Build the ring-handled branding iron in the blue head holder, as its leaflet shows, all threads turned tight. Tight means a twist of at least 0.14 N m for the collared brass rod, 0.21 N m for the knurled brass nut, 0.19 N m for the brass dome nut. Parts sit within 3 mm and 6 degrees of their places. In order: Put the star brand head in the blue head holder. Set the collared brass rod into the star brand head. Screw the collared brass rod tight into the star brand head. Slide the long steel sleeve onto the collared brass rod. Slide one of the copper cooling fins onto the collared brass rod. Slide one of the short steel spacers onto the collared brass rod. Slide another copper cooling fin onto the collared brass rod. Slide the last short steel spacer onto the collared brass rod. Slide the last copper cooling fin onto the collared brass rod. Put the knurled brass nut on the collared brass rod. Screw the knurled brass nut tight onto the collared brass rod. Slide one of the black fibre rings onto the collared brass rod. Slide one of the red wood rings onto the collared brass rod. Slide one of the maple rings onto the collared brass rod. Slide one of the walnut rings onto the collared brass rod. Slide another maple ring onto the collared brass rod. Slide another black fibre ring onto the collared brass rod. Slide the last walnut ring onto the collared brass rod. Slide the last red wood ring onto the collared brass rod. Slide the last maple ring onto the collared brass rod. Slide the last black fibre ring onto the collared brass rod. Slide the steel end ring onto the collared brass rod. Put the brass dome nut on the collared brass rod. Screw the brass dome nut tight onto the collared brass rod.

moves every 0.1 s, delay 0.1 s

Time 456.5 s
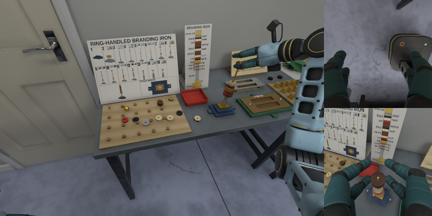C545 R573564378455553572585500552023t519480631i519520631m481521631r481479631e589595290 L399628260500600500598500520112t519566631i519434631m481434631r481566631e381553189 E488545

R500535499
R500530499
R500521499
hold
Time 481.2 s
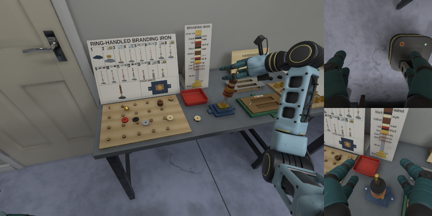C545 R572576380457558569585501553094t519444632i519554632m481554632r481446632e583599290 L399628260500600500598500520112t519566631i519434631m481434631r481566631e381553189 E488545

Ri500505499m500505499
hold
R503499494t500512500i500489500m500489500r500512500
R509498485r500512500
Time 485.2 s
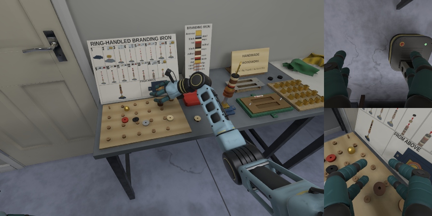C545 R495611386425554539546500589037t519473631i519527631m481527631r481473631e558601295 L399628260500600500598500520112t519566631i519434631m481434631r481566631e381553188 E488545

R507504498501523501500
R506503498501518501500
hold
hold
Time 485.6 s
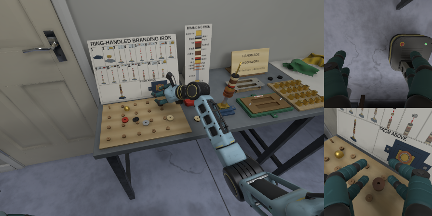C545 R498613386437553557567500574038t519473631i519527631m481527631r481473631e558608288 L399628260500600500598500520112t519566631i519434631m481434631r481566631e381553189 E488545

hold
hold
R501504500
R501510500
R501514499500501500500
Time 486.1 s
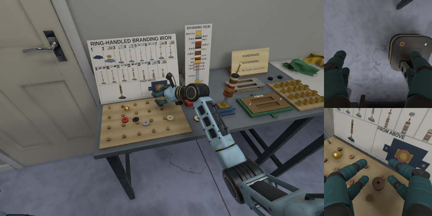C545 R498613386438553558568500573038t519473631i519527631m481527631r481473631e558609286 L399628260500600500598500520112t519566631i519434631m481434631r481566631e381553189 E488545

R501515499
R500514499
R500512500
R501509500
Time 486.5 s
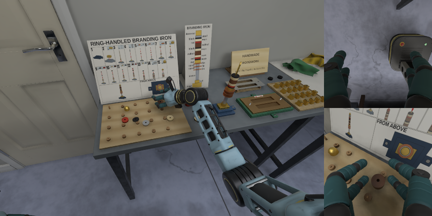C545 R498618386439553559569500572038t519473631i519527631m481527631r481473631e558610285 L399628260500600500598500520112t519566631i519434631m481434631r481566631e381553189 E488545

hold
R501501499
hold
hold
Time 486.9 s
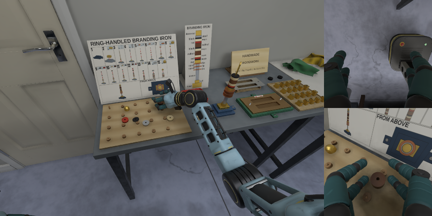C545 R498620386439553559569500572038t519473631i519527631m481527631r481473631e558610285 L399628260500600500598500520112t519566631i519434631m481434631r481566631e381553189 E488545

Rt500505500i500495500m500495500r500505500
hold
Rt500505500i500494500m500495500r500505500
Ri500496499m500497499r500504499
Rt500509498i500486496m500486496r500514496
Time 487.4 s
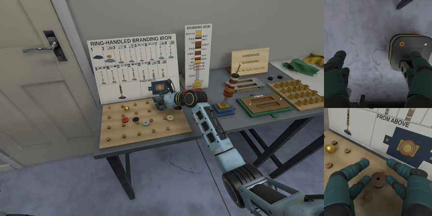C545 R498620386439553559569500572028t519478631i519522631m481523631r481478631e558610284 L399628260500600500598500520112t519566631i519434631m481434631r481566631e381553189 E488545

Rt500503499i500495499m500495499r500505499
R501496499t500507498i500488496m500487496r500513496
R501489499t500496502i500506502m500499501r500500501
R501484499t500496502
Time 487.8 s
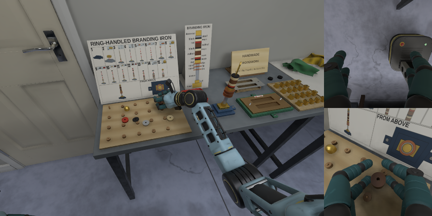C545 R498620386439553559569500572013t519484630i519513629m481521631r481480631e558610284 L399628260500600500598500520112t519566631i519434631m481434631r481566631e381553189 E488545

R501482500t500496501
R501485500
Rr500502499
Rm500498499r500503499
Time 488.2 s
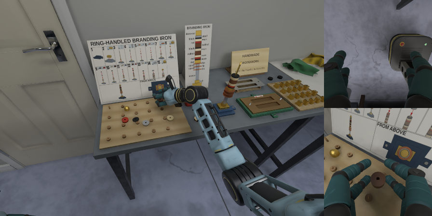C545 R498615386439553559569500572023t519480631i519519631m481521632r481478632e558609286 L399628260500600500598500520112t519566631i519434631m481434631r481566631e381553189 E488545

hold
Rm500497499
Rr500503499
R501498499
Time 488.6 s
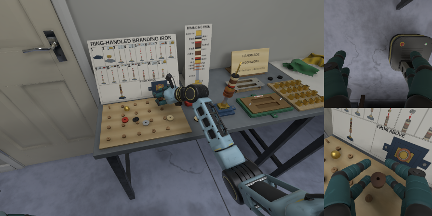C545 R498614386439553559569500572023t519480631i519520631m481521631r481479632e558609286 L399628260500600500598500520112t519566631i519434631m481434631r481566631e381553189 E488545

R501488499
R502475499m500496499r500503499
R508460498
R515449498500501500500r500504499
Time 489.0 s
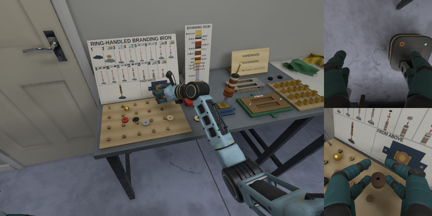C545 R498609386439553559569500572023t519480631i519520631m481521631r481479631e558608287 L399628260500600500598500520112t519566631i519434631m481434631r481566631e381553189 E488545

R528448496500503500500m500496499
R540451495500505500500
R548455494499506500500
R551457494499506500500m500495499
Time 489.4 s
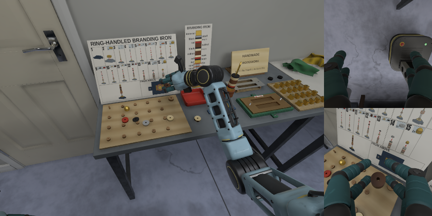C545 R508592385441553561572500570023t519480631i519520631m481521631r481479631e561605291 L399628260500600500598500520112t519566631i519434631m481434631r481566631e381553189 E488545

R552457494500506500500r500505499
R553458494500507499500
R553458494500507499500
R553458494500507499500
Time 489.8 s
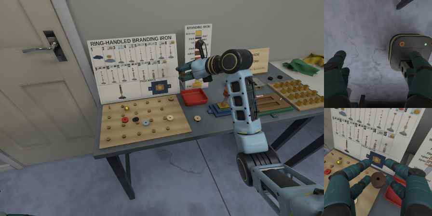C545 R525578383446553565577500564023t519480631i519520631m481521631r481479631e567602293 L399628260500600500598500520112t519566631i519434631m481434631r481566631e381553189 E488545

R553458494500506500500
R553457494500506500500
R553458494500506500500m500495498r500505498
R552460494500507499500
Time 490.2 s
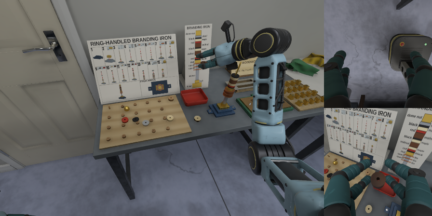C545 R543564381451553569581499558023t519480631i519520631m481521631r481479631e574596297 L399628260500600500598500520112t519566631i519434631m481434631r481566631e381553189 E488545

R551467494500506499500m500494498r500506498
R549475494500505500500
R545486494
R540494495
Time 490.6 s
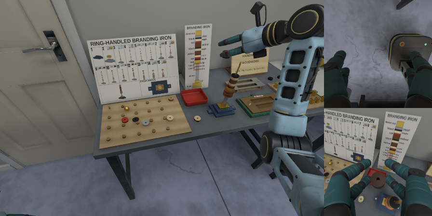C545 R560553379456554572585499553023t519480631i519520631m481521631r481479631e581589300 L399628260500600500598500520112t519566631i519434631m481434631r481566631e381553189 E488545

R534501496m500494499
R529506496
R520509497
R511511498
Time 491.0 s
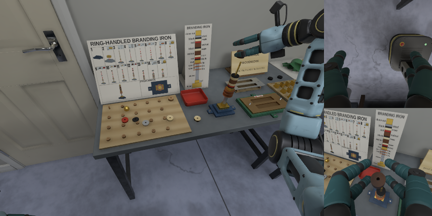C545 R571554378456553572585499552023t519480631i519520631m481521631r481479631e586588298 L399628260500600500598500520112t519566631i519434631m481434631r481566631e381553189 E488545

R505509498
Rr500507499
hold
hold
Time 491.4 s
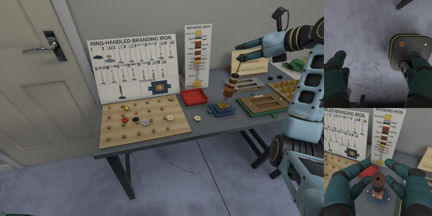C545 R573556378456554572585499552023t519480631i519520631m481521631r481479631e586590296 L399628260500600500598500520112t519566631i519434631m481434631r481566631e381553189 E488545

Rm500493498
hold
R500500500
R499502500r500507498
R499504500
R499506499
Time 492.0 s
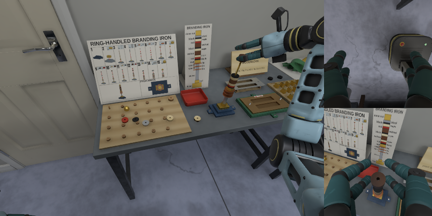C545 R573557378456554572585499552023t519480631i519520631m481521631r481479632e586590296 L399628260500600500598500520112t519566631i519434631m481434631r481566631e381553189 E488545

R500505499
hold
hold
R500500499
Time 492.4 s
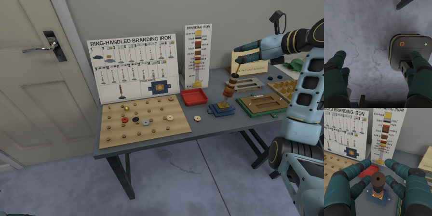C545 R573558378457554572585499552023t519480631i519520631m481521631r481479632e586591295 L399628260500600500598500520112t519566631i519434631m481434631r481566631e381553189 E488545

Rm500492498r500507497
hold
R500501499
R500508499
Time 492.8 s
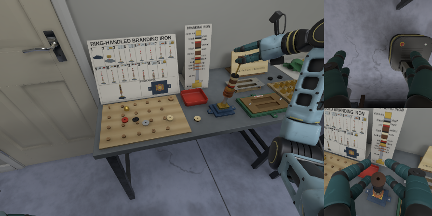C545 R573559378456554572585499552023t519480631i519520631m481521631r481480631e586591295 L399628260500600500598500520112t519566631i519434631m481434631r481566631e381553189 E488545

R500516499m500492497r500508498
R500525499
R501530499
R501528500
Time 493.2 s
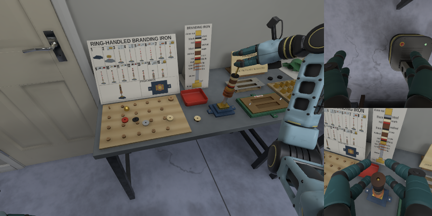C545 R573563378456554572585499552023t519480631i519520631m481521631r481480631e586594293 L399628260500600500598500520112t519566631i519434631m481434631r481566631e381553189 E488545

R500523499
R500514499m500492498
hold
hold
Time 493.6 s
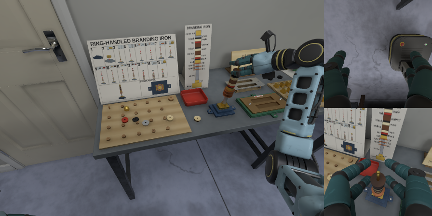C545 R573572378456554572585499552023t519480631i519520631m481520631r481479631e584599289 L399628260500600500598500520112t519566631i519434631m481434631r481566631e381553189 E488545

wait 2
Rt500497501i500503501m500502501r500498501
Rt500486503i500514503m500513503r500487503
Rt500471503i500530503m500529503r500471503
Rt500462500i500539500m500536501r500464501
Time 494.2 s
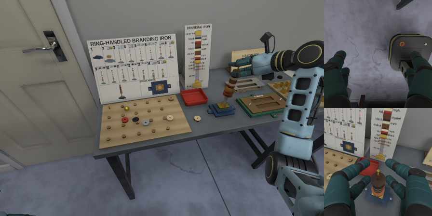C545 R573572378457554572585499552031t519476632i519523632m481524632r481476632e584599289 L399628260500600500598500520112t519566631i519434631m481434631r481566631e381553189 E488545

Rt500470498i500534497m500534497r500466497
Rt500481496
Rt500492498
hold
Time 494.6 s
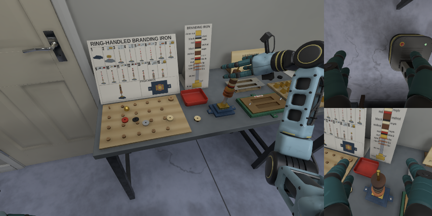C545 R573572378457554572585499552109t518437632i519562632m481561632r481439632e584599289 L399628260500600500598500520112t519566631i519434631m481434631r481566631e381553189 E488545

hold
Re504499499
Re512497496
Rt500501500i500499500m500499500r500501500e519495492
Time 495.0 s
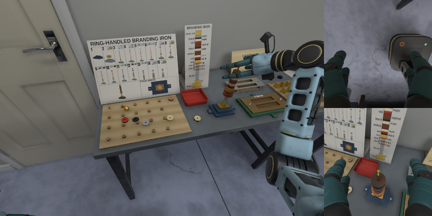C545 R573572378457554572585499552112t518434631i519566631m481565631r481434631e585599289 L399628260500600500598500520112t519566631i519434631m481434631r481566631e381553189 E488545

R504499493t500512500i500488500m500488500r500512500
R510497483e516500486
R510497473500501500500t500510500i500490500m500489500r500511500
R503498465500502500500t500510499i500490499m500489499r500511499
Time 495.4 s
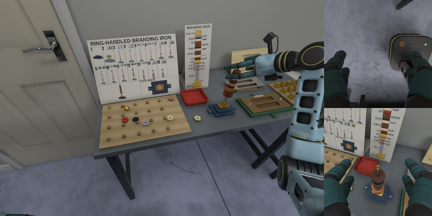C545 R575572375457554572586499552095t519445632i519556632m481555631r481445631e590598285 L399628260500600500598500520112t519566631i519434631m481434631r481566631e381553189 E488545

R484502466500505500500t500511499i500490500m500489498r500511498
R462506472499508500500t500511494i500490496m500488493r500512493
R444509478499510500500t500514486i500489489m500485486r500515486
R436510481500510501500t500515483i500485484m500484483r500516483
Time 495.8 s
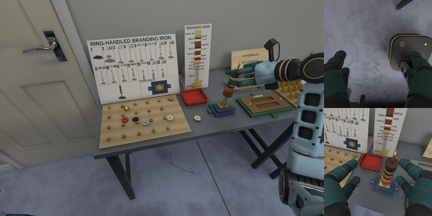C545 R568573365462554575589499546070t519458628i519544630m481542628r481458628e590603279 L399628261500600500598500520112t519566631i519434631m481434631r481566631e381553189 E488545

R434510481500511501500t500512486i500485484m500487486r500513486
R434510481500511501500t500509491i500488488m500491490r500509490
R434511483500511501500t500503496i500492491m500497496r500503496
R433512485501511501500t500502497i500498496m500498497r500502497
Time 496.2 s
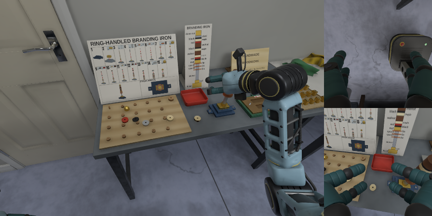C545 R546577359473554580594499533037t519474611i519527613m481526611r481474611e583609277 L399628261500600500598500520112t519566631i519434631m481434631r481566631e381553189 E488545

R433513488501510500500t500502499i500498498m500498498r500502498
R433513491501510500500t500502499i500498499m500497498r500503498
R434514494500510500500t500506497i500491496m500492496r500508496e452504512
R434515497500510501500t500502499i500497499m500497499r500503499e449502510
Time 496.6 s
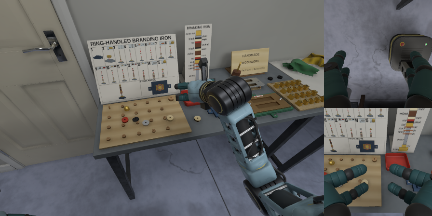C545 R526581356482554582598499522033t519476609i519525610m481524609r481476609e572611280 L399628261500600500598500520112t519566631i519434631m481434631r481566631e381553189 E488545

R433517500501510501500t500499500i500501500m500501500r500499500e449499509
R434517503501510500500e451495508
R435519505501510500500t500498501m500503501r500497501e450492507
R435519507501510500500e450488506
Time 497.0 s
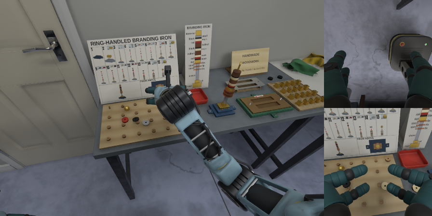C545 R501587357494554584600499508030t519477608i519523609m481523608r481477608e555611284 L399628261500600500598500520112t519566631i519434631m481434631r481566631e381553189 E488545

R435520508501510501500e449485504
R435520509500510501500e449479505
R438522509500510501500e451475505
R440526508500510500500e454469508
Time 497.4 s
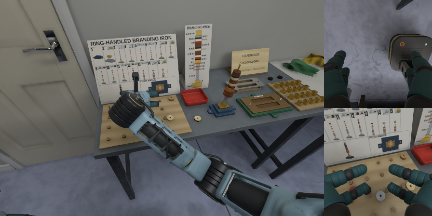C545 R478594360505553584600500494031t519476609i519524609m481524609r481476609e537605286 L399628260500600500598500520112t519566631i519434631m481434631r481566631e381553189 E488545

R449534507501508500500e466469511
R462543505500505501500e478477509
R479545504e490488505
R491540503e497498500
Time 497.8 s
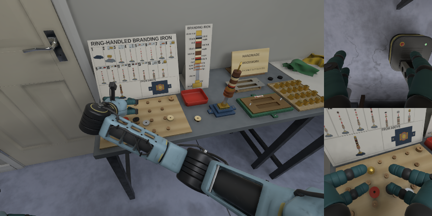C545 R462604363513552584599499485031t519476609i519524609m481524609r481476609e524595289 L399628260500600500598500520112t519566631i519434631m481434631r481566631e382553189 E488545

R498528501499499501500e501502499
R501516500
hold
hold
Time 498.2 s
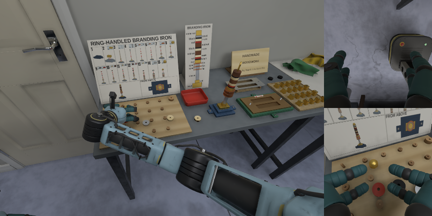C545 R460615363513552584599500485031t519476609i519524609m481524609r481476609e523595289 L399628260500600500598500520112t519566631i519434631m481434631r481566631e381553189 E488545

hold
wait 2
R501501499
R501507499
R501514499
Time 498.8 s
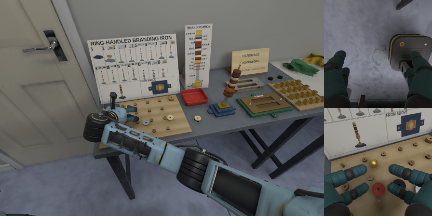C545 R460615363513553584599500485031t519476609i519524609m481524609r481476609e524595289 L399628260500600500598500520112t519566631i519434631m481434631r481566631e381553189 E488545

R501519499
R501519499e501501499
R501513499e501499501
hold
